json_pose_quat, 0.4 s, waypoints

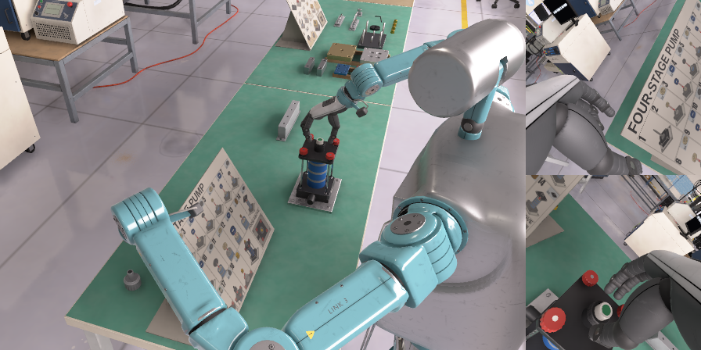R 468 -275 1012, 2 0 -100, 94 33 2, 46, tips 15 16 124, 24 75 125, 6 79 125. L 506 386 1107, -5 -13 -99, -94 34 0, 44, tips 15 -6 124, 15 -87 125, 6 -44 74. Base. Camera -6 805 1783, 42 -67 -62, -85 -53 0
{"right": {"position": [0.468, -0.275, 1.012], "rotation": [0.008, 0.579, 0.815, 0.006], "gripper": 0.046, "thumb": [0.015, 0.016, 0.124], "index": [0.024, 0.075, 0.125], "middle": [0.006, 0.079, 0.125]}, "left": {"position": [0.506, 0.386, 1.107], "rotation": [0.058, 0.572, -0.817, 0.039], "gripper": 0.044, "thumb": [0.015, -0.006, 0.124], "index": [0.015, -0.087, 0.125], "middle": [0.006, -0.044, 0.074]}, "base": [0.000, 0.000, 0.000]}

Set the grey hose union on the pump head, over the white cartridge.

{"right": {"position": [0.457, -0.140, 1.060], "rotation": [0.006, 0.617, 0.787, 0.006], "gripper": 0.050, "thumb": [0.015, 0.014, 0.124], "index": [0.024, 0.079, 0.125], "middle": [0.006, 0.080, 0.125]}, "left": {"position": [0.506, 0.386, 1.108], "middle": [0.006, -0.043, 0.074]}}
